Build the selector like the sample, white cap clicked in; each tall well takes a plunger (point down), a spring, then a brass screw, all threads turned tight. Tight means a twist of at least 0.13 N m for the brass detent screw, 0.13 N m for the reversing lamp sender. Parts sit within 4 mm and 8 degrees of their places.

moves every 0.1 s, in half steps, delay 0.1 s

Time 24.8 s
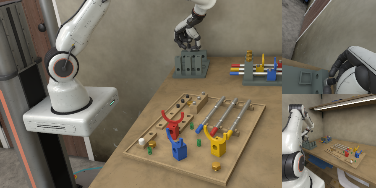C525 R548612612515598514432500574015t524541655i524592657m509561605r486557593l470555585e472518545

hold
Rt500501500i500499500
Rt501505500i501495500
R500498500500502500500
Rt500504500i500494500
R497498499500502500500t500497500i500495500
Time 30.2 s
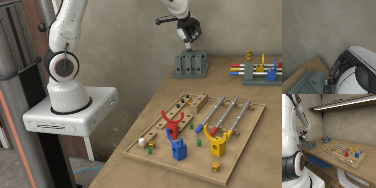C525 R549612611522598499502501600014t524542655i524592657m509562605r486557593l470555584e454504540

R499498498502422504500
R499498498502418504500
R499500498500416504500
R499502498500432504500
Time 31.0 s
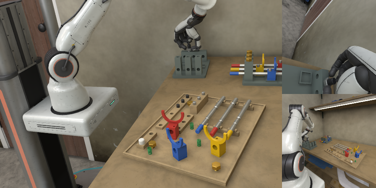C525 R548612612515598514432500573014t524542655i524592657m509562605r486557593l470555585e473519546

Rt500504500i500495500
hold
R497498499500502500500i501495500
Rt501498500i501494500
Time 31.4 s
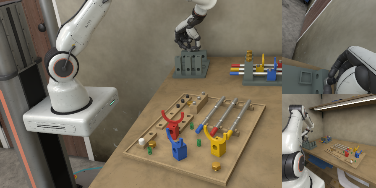C525 R548612612515598514432500574009t524544655i525588657m509562605r486557593l470555585e473519546

R497496499502502499500
Ri500494500
R499498498499518498500t500508497i501493496m500500499r499500499l501500499
R499498498499552498500t501517493i503486491m500500496r499500496l501501496
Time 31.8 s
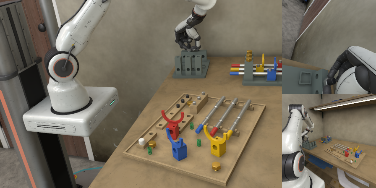C525 R548612612516598513437500578008t525543655i525584657m509561605r486557593l470555584e471517545

R498498496499576498500t502521491i504482489m500500495
R498496496501582497500t503521490i504480488m500500495r500500496l501501496
R496496495501580497500t503523489i504478486m500500495r500501496l501501497
R494496496501574497500m500500496r500501496l501501497
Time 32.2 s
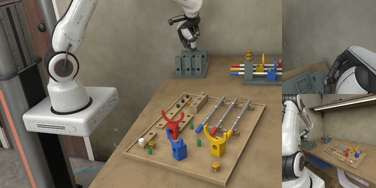C525 R549612611519598501491500600005t525546654i526584657m509562598r486557588l470557579e458506541

R494496496500570496500m500500496r500501496l500501497
R494496496498558496500m500500496r500501496l500501497
R495496498498548496500
R495498498498542496500t502521490i505477486m500501496r500501496l500501497
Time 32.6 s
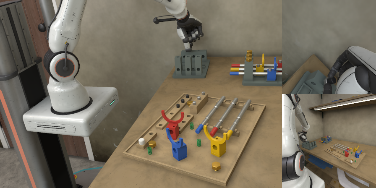C525 R549612610518598492536501593005t526547654i525584657m509562593r486558583l470558576e448501540

R495496498498536496500
R495496498499532498500
R495496498499532498500m500502498r499502498l500500498
R495496498499530498500
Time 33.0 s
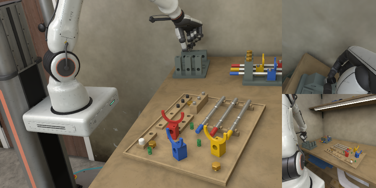C525 R549612610516598488560500580005t526547654i525584657m509563590r486559580l469559573e444500541

R496496500499528498500
R496496500499528498500
R496496500497530499500
R496496500498534501500
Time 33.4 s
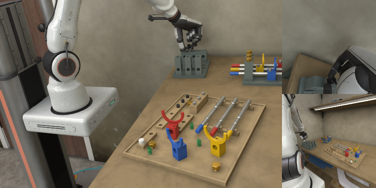C525 R549612609513598484576500565006t526547654i525584657m509565589r485561579l469559572e443500542

R496496500499536498500
R496496500499542498500
R496496500497552499500
R496494500497552499500
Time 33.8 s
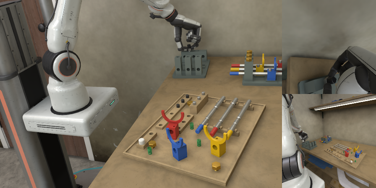C525 R548612609507598481593500537006t526547654i525584657m509565589r485561579l469559572e443501546

R498494501499532498500
R498494501499512498500
hold
Rt500518492i504479487
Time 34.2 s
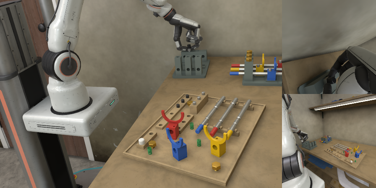C525 R548612609505598480598500522006t526547654i525584657m509565589r485561579l469559572e444502548

Rt500515494i503483490
R496496502t500505498i498493497
R498498501498494501500t501500499i492501500
R498498496498474501500t502499499i499502500
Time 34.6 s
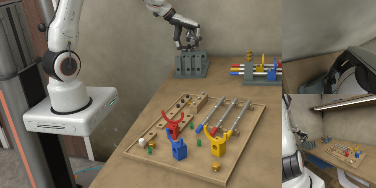C525 R548612610505598479597500524007t525546654i525584657m509565589r485561579l469559572e444502548

R497498497501454502500t501498500i499502500
R497500497503448501500t500498500i499503500
R499500498503454501500t499495500i499506499m500499502r500499502l500499502
R499498498503462501500t499496500i499506499m500499508r501496505
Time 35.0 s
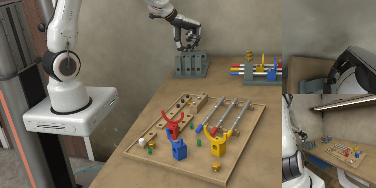C525 R548612610511598482583501556012t526543654i525589657m509564589r485560580l468559572e443500544

R499498498503466501500t499498501m500499508r500498509l500499506
R498500496503470501500i500501500m500500509r500499506l502496506
R498500496503472501500i500499500m500499508r500500503l502498508
R497498499501470502500m500499507r500500503
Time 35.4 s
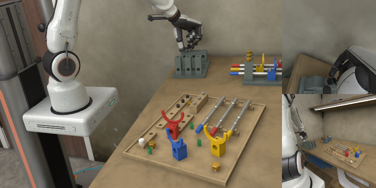C525 R549612610516598486566500575016t525541655i524593657m509563601r486558588l470555580e443499541

R499500498501470502500r500501504l500501504
R499500498503470501500m500500502r500500503l500500503
R499500498503468501500r500500503
R497498499501464502500
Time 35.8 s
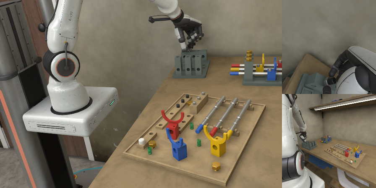C525 R549612610519598489547501588015t525541655i524592657m509562605r486558592l469555585e446500540

R497498499501460502500r500499502
R497500499503454503500
R499500498503444503500
R499500498502438504500
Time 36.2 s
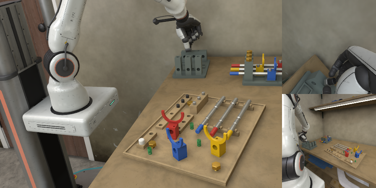C525 R549612611521598497512501599015t525541655i524592657m509562605r486557594l469555585e452503540

R497500499502430504500
R497500499502422504500
R499500498502420504500
R499500498500424504500
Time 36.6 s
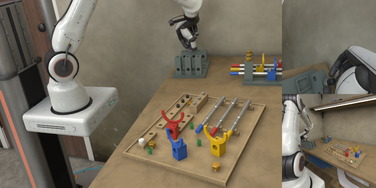C525 R548611612520597509456500590015t525541655i524592657m509562605r486557594l469555585e465511542

R499502498498444505500
R497502499498466505500
R497500499499486503500
hold
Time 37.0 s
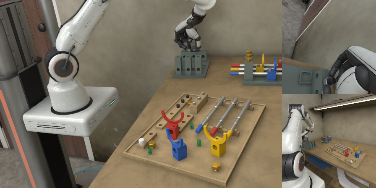C525 R548612612516598514432500573015t525541655i524592657m509562605r486557594l469555585e472519545

hold
Ri500499500
Rt500505500i501495500
R495498498500502500500
Ri501494500
